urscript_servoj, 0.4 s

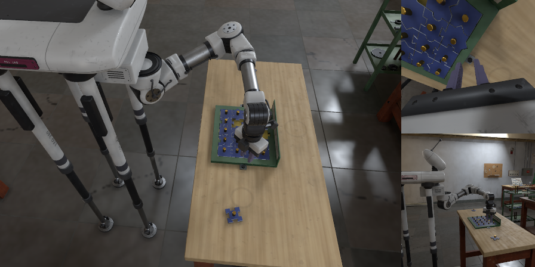R joints -36 107 88 119 74 84 -127, 621 -173 66, 0 0 -100, 71 -70 -1, 26. Torso joints 584. Base. Camera 510 -759 916, -6 62 -78, 100 9 0
servoj([-0.6367, 1.8676, 1.5359, 2.0757, 1.2897, 1.4619, -2.2214])
rq_move(195)
set_torso([0.584])
set_base([0.000, 0.000, 0.0000])

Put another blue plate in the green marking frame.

servoj([-0.3097, 1.8674, 1.5766, 1.9354, 1.2948, 1.4598, -2.2881])
set_base([0.000, 0.000, -0.0001])
